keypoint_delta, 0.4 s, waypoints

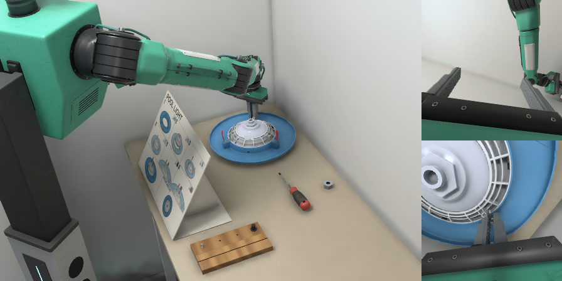R 39 1155 1770, 0 100 0, -82 0 58, 8. L -298 796 1609, 95 -27 14, 27 96 2, 110. Base. Camera 1202, -6 58 81, 99 10 0

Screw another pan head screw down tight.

R501500499518499504483499498 L500500500 B500500500
